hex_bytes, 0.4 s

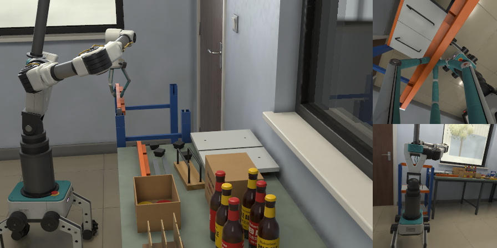R -348 700 2360, -1 100 0, -99 -1 -17, 9, tips 0 -19 198, 3 5 196, -5 5 196. Base. Camera 1620, 0 34 94, 100 1 0

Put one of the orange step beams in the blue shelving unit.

7FF7FC841800800800B85800800800800800800800800800800800800
